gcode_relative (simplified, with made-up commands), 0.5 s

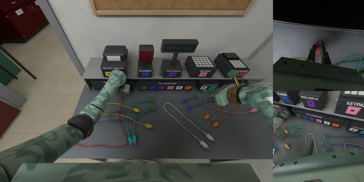R 429 -336 195, 58 36 -73, 52 -85 0, 33. L 534 97 17, 10 -2 -100, -13 -99 0, 18. Base. Head 0 53. Camera 120 0 627, 60 0 -80, 0 -100 0

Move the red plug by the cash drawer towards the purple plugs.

T2 G91 G1 X-12.6 Y28.4 Z22.7 A-0.4 B0.5 C22.0 S0.0
